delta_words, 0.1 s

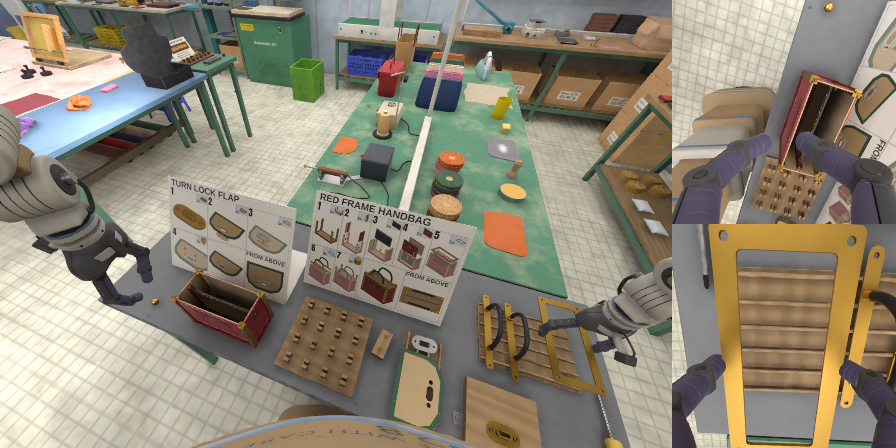R 559 645 203, 1 100 1, -95 0 32, 94, tips 0 -57 146, 0 54 146. L -365 434 233, 0 100 -1, 0 1 100, 20, tips 0 18 146, 0 -18 147. Base. Head 0 48. Camera 734, 0 74 67, 100 0 0

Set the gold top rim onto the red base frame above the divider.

R left 25 up 31 away 1 tipnear 1 ccw 4 tipleft 1 close 15t500519500i500470498 L right 0 close 1t500501500i500499500 B500500500
